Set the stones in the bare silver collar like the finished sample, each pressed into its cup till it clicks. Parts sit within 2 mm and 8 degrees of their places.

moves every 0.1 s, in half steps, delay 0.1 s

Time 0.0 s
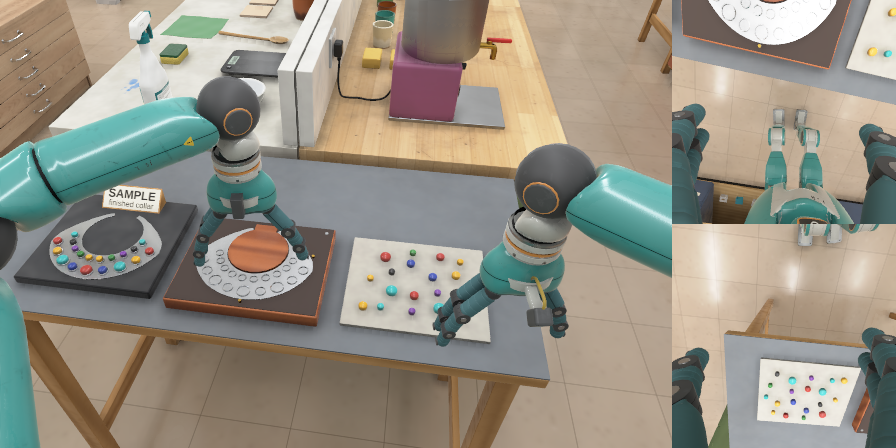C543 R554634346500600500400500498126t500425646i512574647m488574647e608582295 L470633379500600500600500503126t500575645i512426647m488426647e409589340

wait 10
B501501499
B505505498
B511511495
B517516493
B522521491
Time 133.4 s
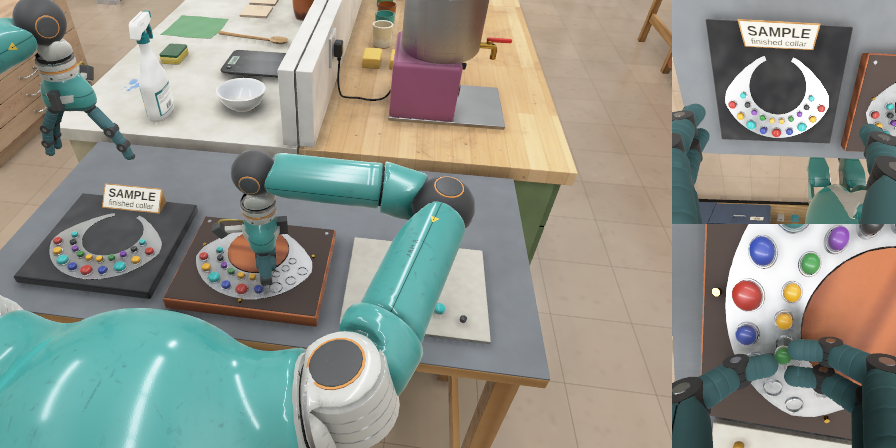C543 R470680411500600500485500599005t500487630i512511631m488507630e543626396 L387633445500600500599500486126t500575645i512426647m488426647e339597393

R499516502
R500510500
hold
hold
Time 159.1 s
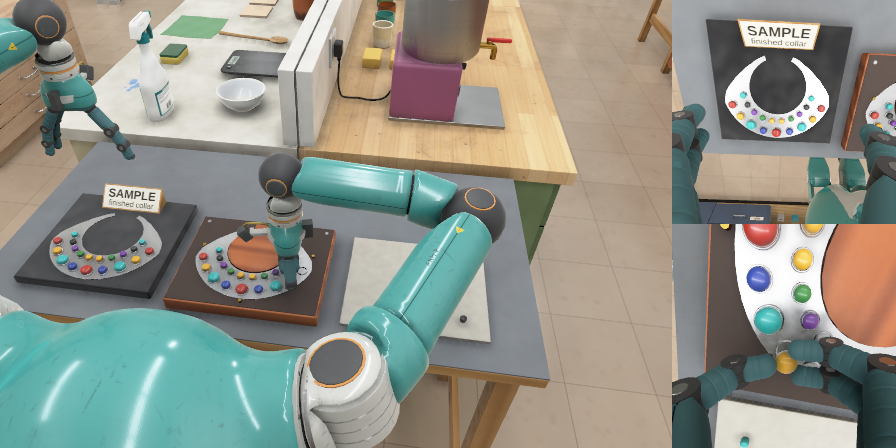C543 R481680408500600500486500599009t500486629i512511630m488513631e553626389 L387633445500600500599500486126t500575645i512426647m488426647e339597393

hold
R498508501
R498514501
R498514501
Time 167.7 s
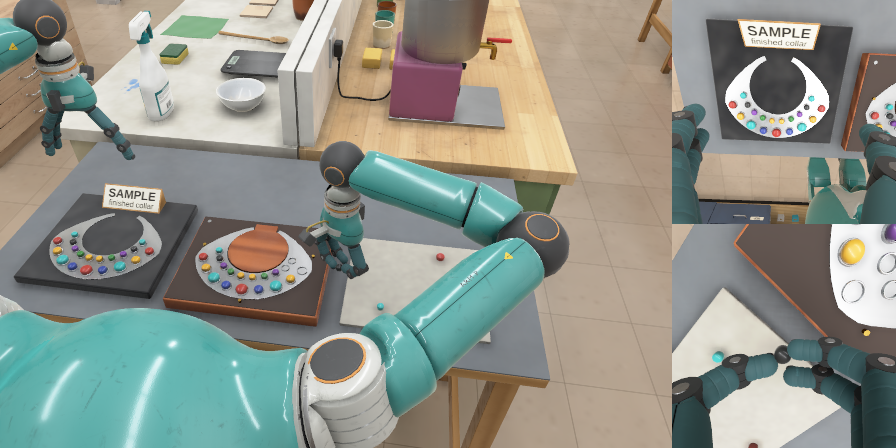C543 R498675412500600500436500577005t500487630i512511631m488507630e564624379 L387633445500600500599500486126t500575645i512426647m488426647e339597393

R395514533500490500500
R418520524501492502500
R448518515
R473512508501498502500
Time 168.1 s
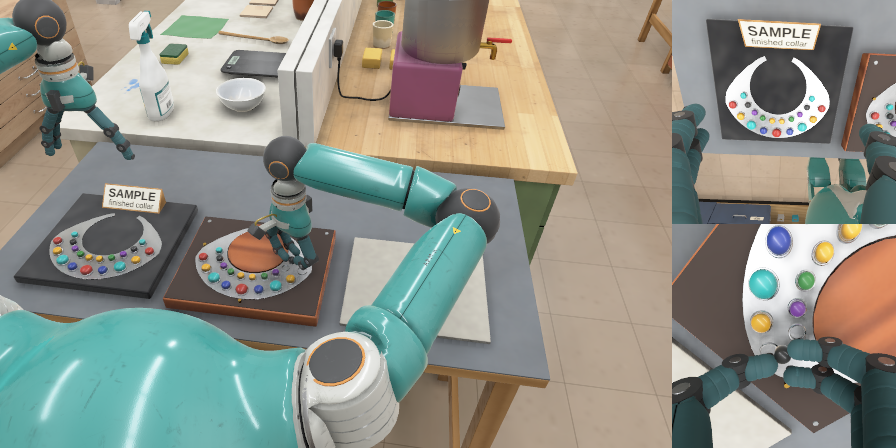C543 R480678417500600500432500573005t500487630i512511631m488507630e549628392 L387633445500600500599500486126t500575645i512426647m488426647e339597393

R491510505
R499508502
hold
hold
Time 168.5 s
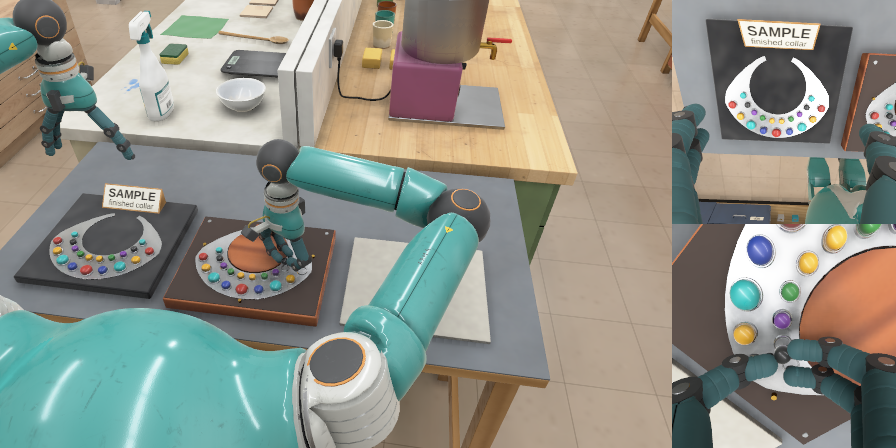C543 R478680418500600500432500573005t500487630i512511631m488507630e548629393 L387633445500600500599500486126t500575645i512426647m488426647e339597393

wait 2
R500508500
R500516500
R500516500
R500510500
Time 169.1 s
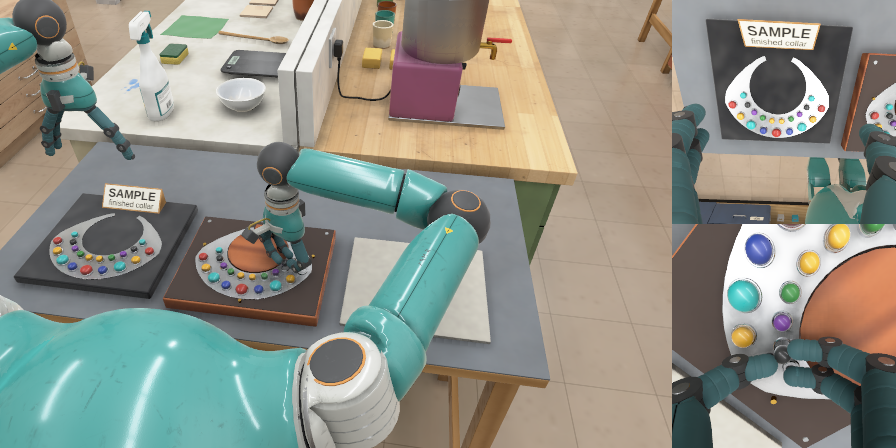C543 R478682418499600500432500573005t500487630i512511631m488507630e549630393 L387633445500600500599500486126t500575645i512426647m488426647e339597393

R500504500
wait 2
Ri500499499
Rt500500501i500499500
Rt500498500i500502500m500502500
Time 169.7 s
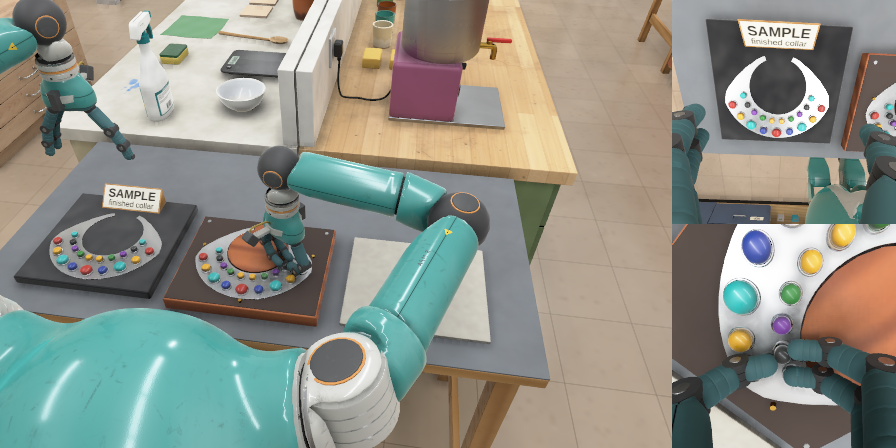C543 R478683418499600500432500573005t500487630i512511631m488507630e549630393 L387633445500600500599500486126t500575645i512426647m488426647e339597393

Rt500497500i500503500m500503500
Rt500496500i500504500m500504500
Rm500504500
Rt500500499i500501500m500505501
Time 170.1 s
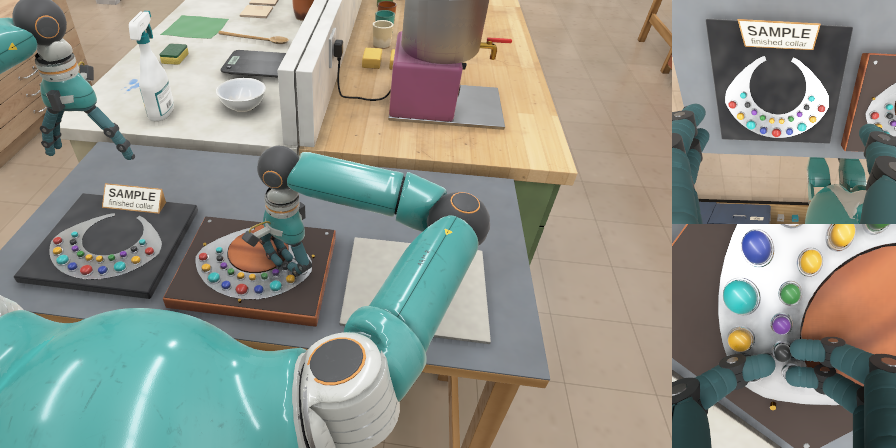C543 R478683418500600500432500573011t500483630i512514631m488509630e549630393 L387633445500600500599500486126t500575645i512426647m488426647e339597393

Rm500504500
R500494500m500503500
R500484500t500501500i500500499e498486501
R493482504e491484505
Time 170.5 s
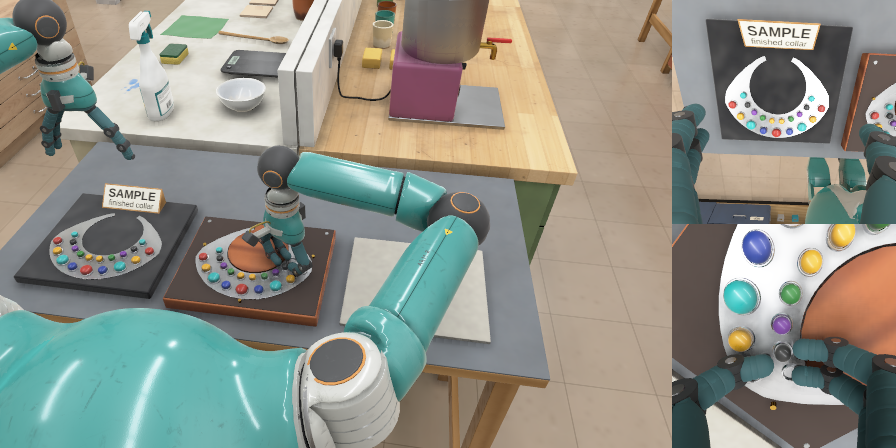C543 R478682418499600500432500573013t500484629i512515631m488514630e549629393 L387633445500600500599500486126t500575645i512426647m488426647e339597393

R481490508e484488509
R479500506e482498510
R488510503
R498518501
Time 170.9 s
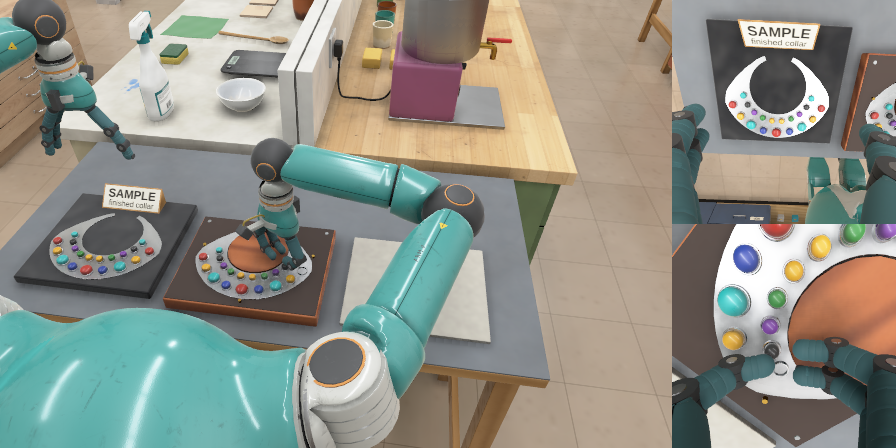C543 R475680419500600500432500573013t500484629i512515630m488514630e545628394 L387633445500600500599500486126t500575645i512426647m488426647e338596393

R502524499
R501524502
R499520502t500499504
Rt500498505
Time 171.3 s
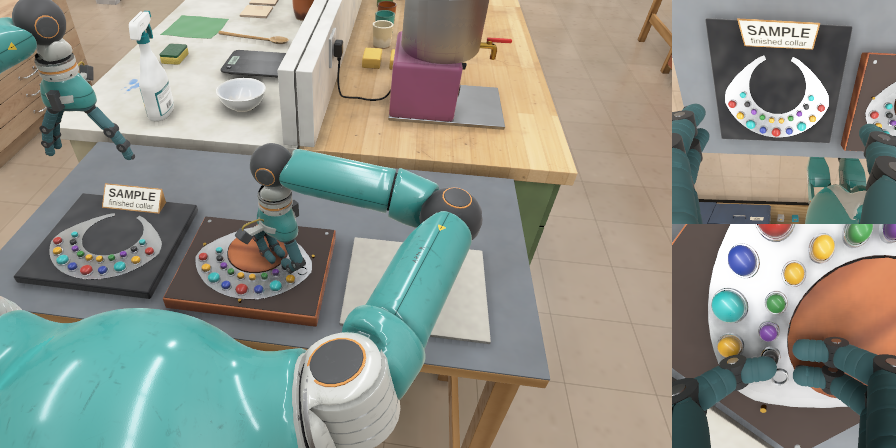C543 R475682419500600500432500573011t500486625i512515630m488514630e546629394 L387633445500600500599500486126t500575645i512426647m488426647e339597393

Rt500498506
hold
R499506502t500495507i500502500m500502500
R499488502t500494508
R507474504t500494507
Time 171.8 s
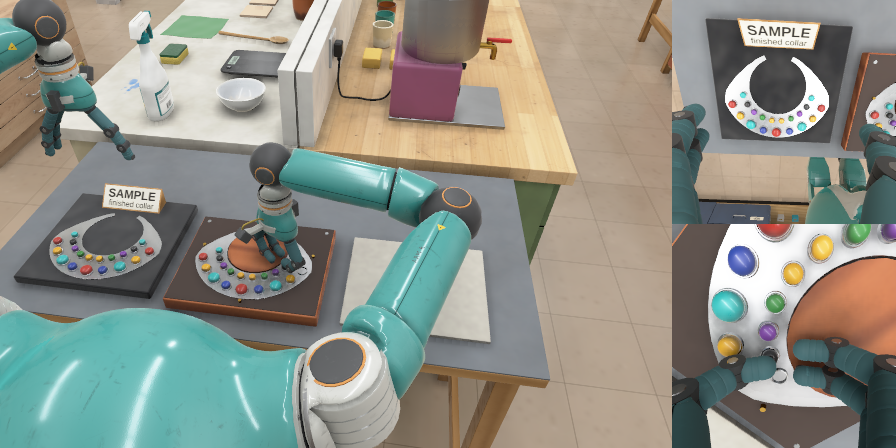C543 R475681419500600500432500573015t500484630i512516630m488515630e545629394 L387633445500600500599500486126t500575645i512426647m488426647e338597393

R522468504
R547472505t500501498
R576480509t500502496
R598490513
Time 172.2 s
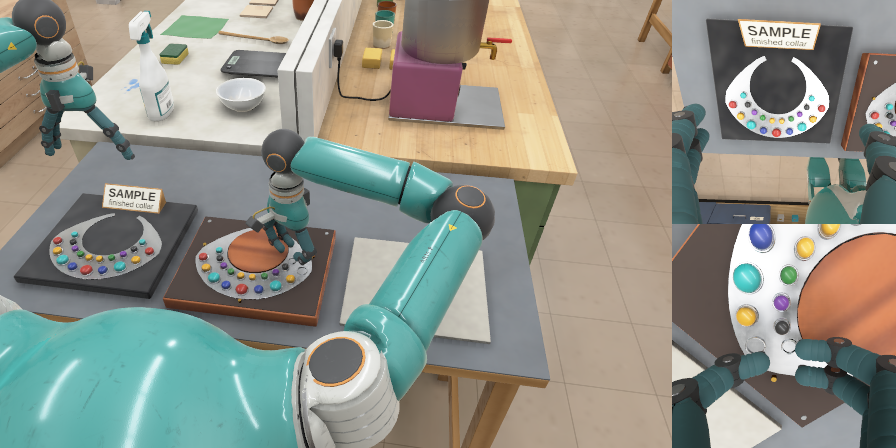C543 R485675421499600500432500573018t500481631i512517630m488516630e553626389 L387633445500600500599500486126t500575645i512426647m488426647e338597393

R611496515t500501498
R619500515
R621500514e560486434
R619500515
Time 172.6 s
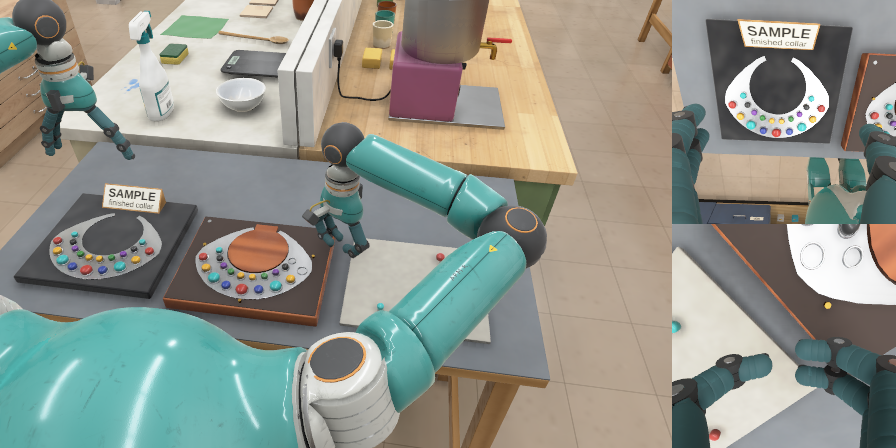C543 R511675424499600500432500573017t500482630i512517630m488516630e568625375 L387633445500600500599500486126t500575645i512426647m488426647e338597393

R617500515
R620506517
R618518517
R613532515
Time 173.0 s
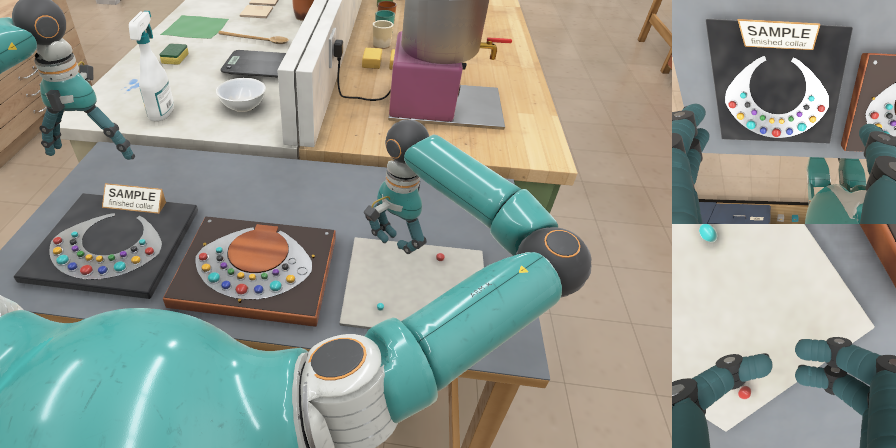C543 R538677427499600500432500573017t500482629i512517630m488516630e576624363 L387633445500600500599500486126t500575645i512426647m488426647e339597393

R600542512
R578538510
R550526508
R526514505
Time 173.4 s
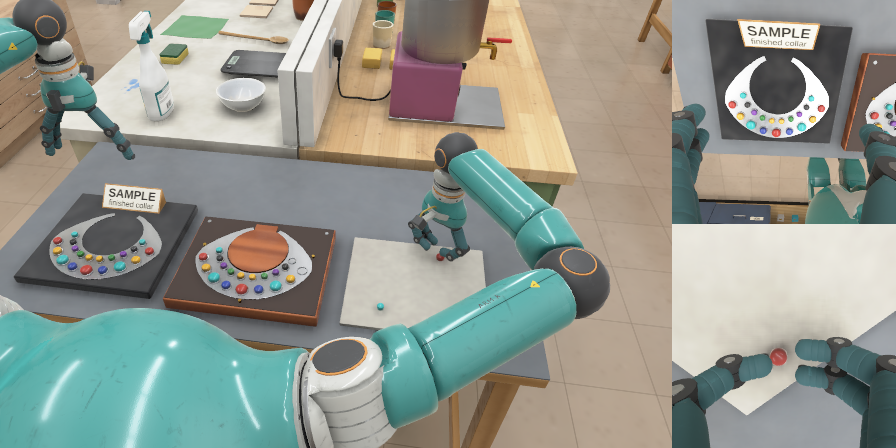C543 R555684429499600500432500573017t500482629i512517630m488516630e579627359 L387633445500600500599500486126t500575645i512426647m488426647e339597393

R509504502
R502500499502500499500
hold
hold
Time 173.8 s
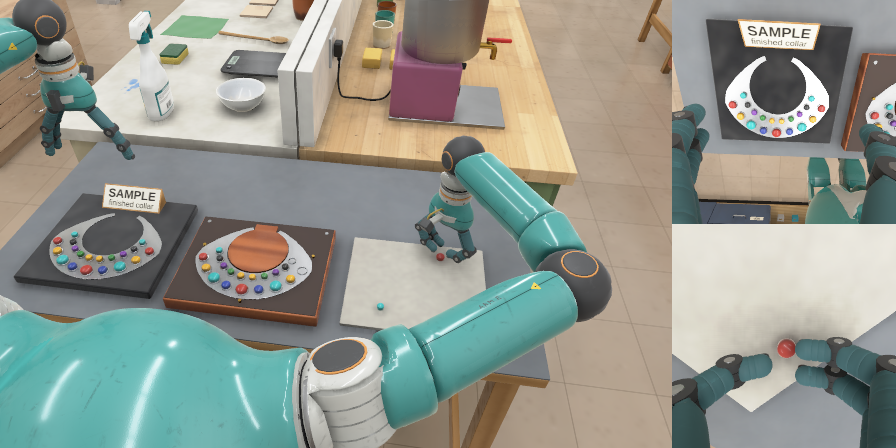C543 R557685429500600500431500573017t500482629i512517630m488516630e579627358 L387633445500600500599500486126t500575645i512426647m488426647e339597393

R498512501
R498524499e501500498
R498526499
R500518500
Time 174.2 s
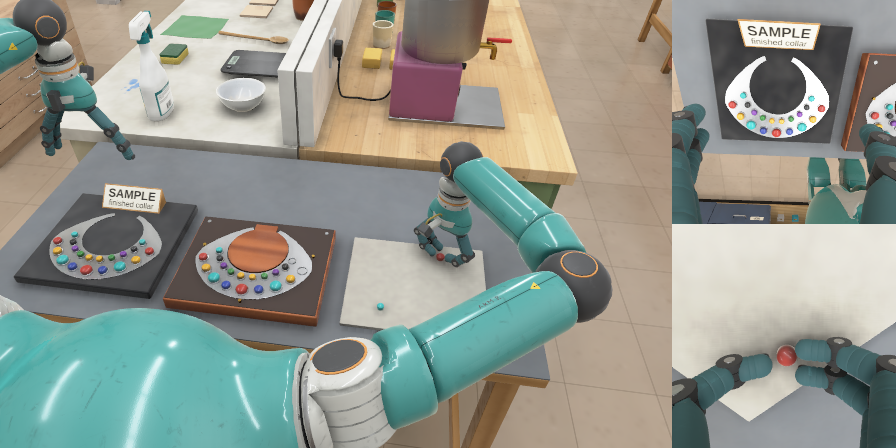C543 R556689429500600500432500573017t500482629i512517630m488516630e579627358 L387633445500600500599500486126t500575645i512426647m488426647e339597393

hold
R500504500
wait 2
Rt500504500i500496500m500496500
Rt500505500i500495500m500495500
R498500501
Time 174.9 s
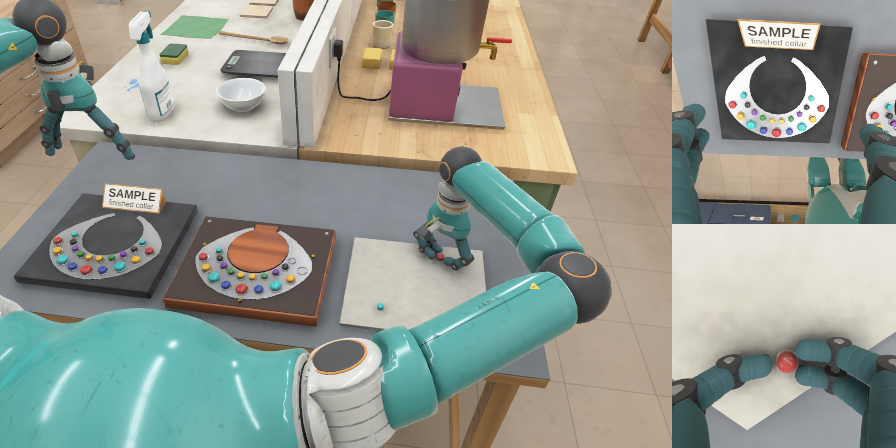C543 R556690429500600500431500573014t500484629i512515630m488515630e579627358 L387633445500600500599500486126t500575645i512426647m488426647e339597393

Rt500504500i500495500m500495500
R500500500t500498500i500495500m500501500
Rt500499499i500500499m500499499
R500498500t500500499
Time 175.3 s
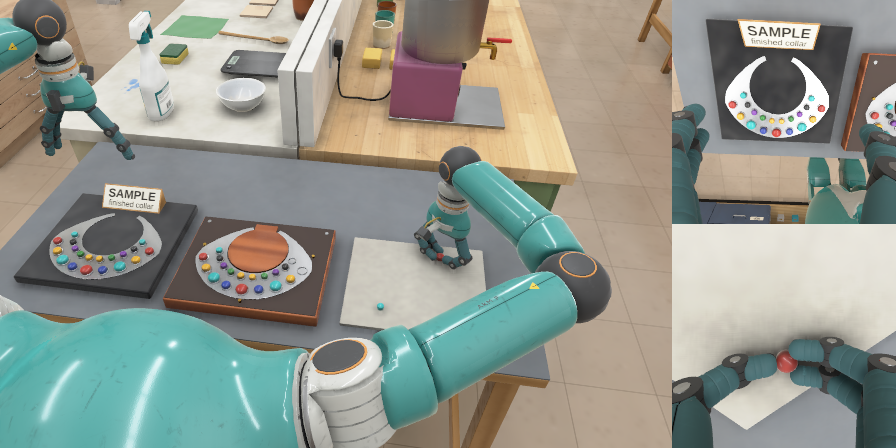C543 R556690429500600500431500573009t500485630i512511631m488512631e579627358 L387633445500600500599500486126t500575645i512426647m488426647e339597393

R500486500t500502499i500500499m500498499
R498474499
R484470496500502500500
R467466493500504500500
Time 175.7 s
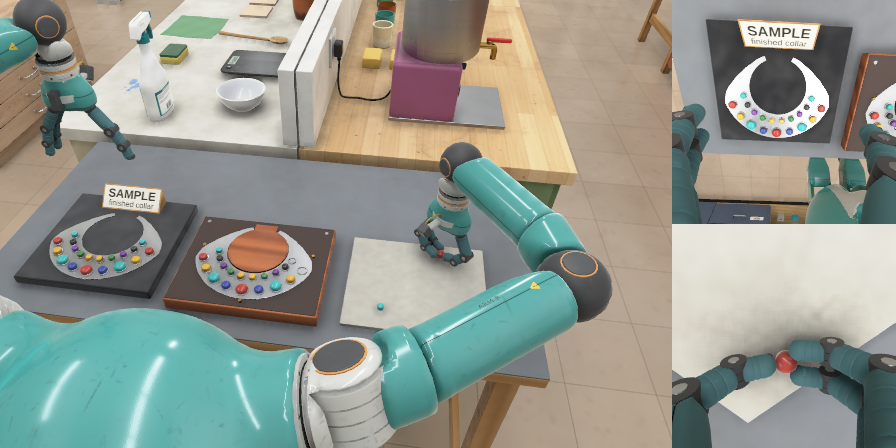C543 R555686429500600500432500573009t500486629i512512630m488512630e579626358 L387633445500600500599500486126t500575645i512426647m488426647e339597393

R438450487500508500500
R411440480498514501500
R391460476498516501500
R380486475500516500500e478496540
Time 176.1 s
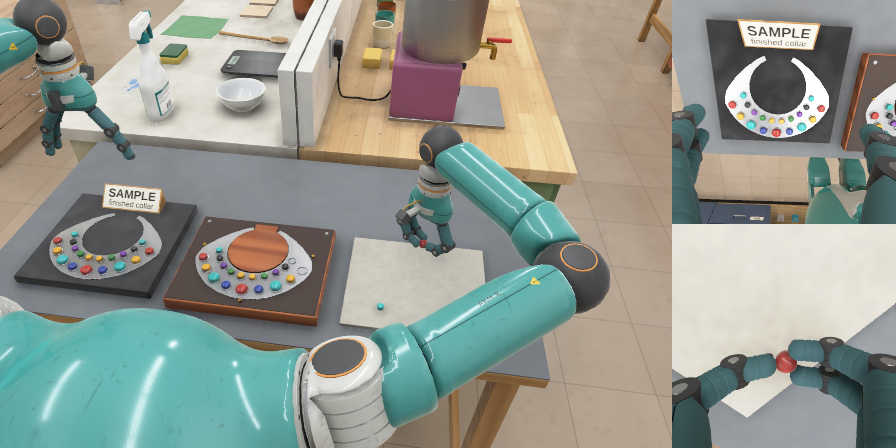C543 R540675426500600500438500578009t500486629i512511630m488512630e576624362 L387633445500600500599500486126t500575645i512426647m488426647e339597393

R377500474500518500500e471498548
R378500474498518501500
R376500474498518501500
R380502475500518500500
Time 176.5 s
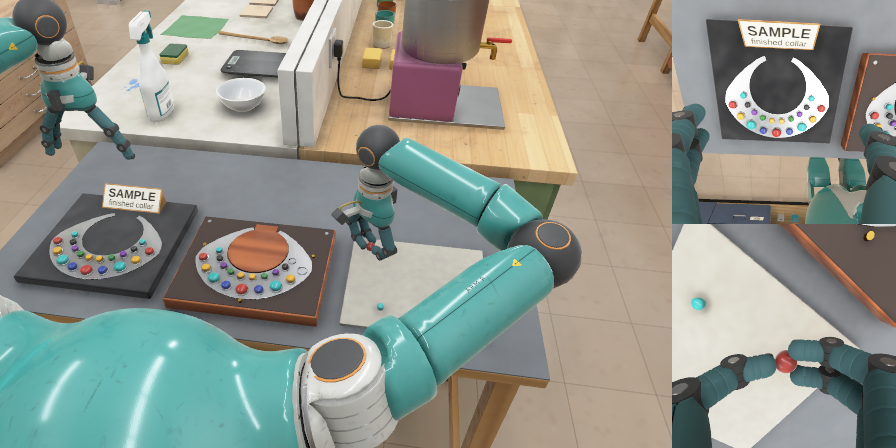C543 R512675420500600500448500586009t500486629i512511630m488512630e568624375 L387633445500600500599500486126t500575645i512426647m488426647e339597393

R389512477500518500500
R407518482499514502500
R433518486501510502500e462504534
R462514492501506502500
